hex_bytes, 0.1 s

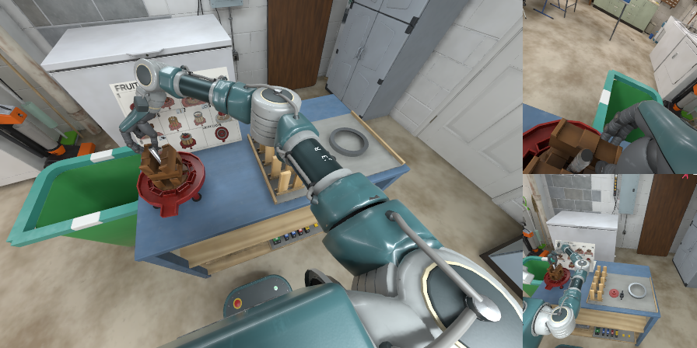R -357 407 377, 2 98 -19, -99 -1 -17, 20, tips 15 29 124, 24 64 125, 6 65 125, -10 43 56, -22 41 51. Base. Head -18 55. Camera 590, 0 82 57, 100 0 0

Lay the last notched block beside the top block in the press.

7F87FA8377FD80A7F9F26800800800800800800800800800800800800800800800800800800800800
